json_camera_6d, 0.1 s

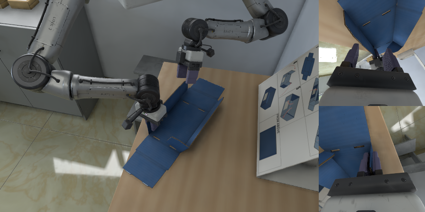R -22 66 860, 8 66 74, -81 -39 44, 8. L 100 -106 890, -13 92 37, 38 39 -84, 63. Camera 733, -4 -65 -76
{"right": {"position": [-0.022, 0.066, 0.860], "rotation": [-0.584, 0.634, -0.506, -0.808, -0.395, 0.437], "gripper": 0.008}, "left": {"position": [0.100, -0.106, 0.890], "rotation": [0.914, -0.037, 0.403, 0.385, 0.390, -0.836], "gripper": 0.063}}

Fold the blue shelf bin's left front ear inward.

{"right": {"position": [-0.023, 0.068, 0.863], "rotation": [-0.583, 0.633, -0.509, -0.809, -0.397, 0.432], "gripper": 0.000}, "left": {"position": [0.086, -0.127, 0.914], "rotation": [0.808, -0.196, 0.556, 0.581, 0.425, -0.694], "gripper": 0.063}}
